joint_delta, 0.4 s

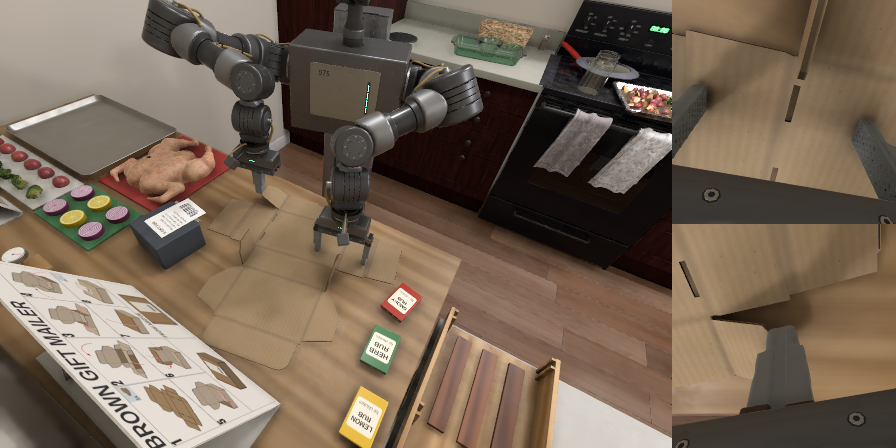R joints 119 19 -112 112 -70 21 5, 475 -145 50, 0 -1 -100, -6 -100 1, 0. L joints 112 8 -122 79 -65 25 -23, 605 119 15, 4 0 -100, -7 -100 0, 109. Torso joints 607. Base. Camera 1123 197 642, -69 -13 -71, -24 97 6

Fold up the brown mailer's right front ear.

R495425526441499519525501 L494497498499501497502501 B500500500
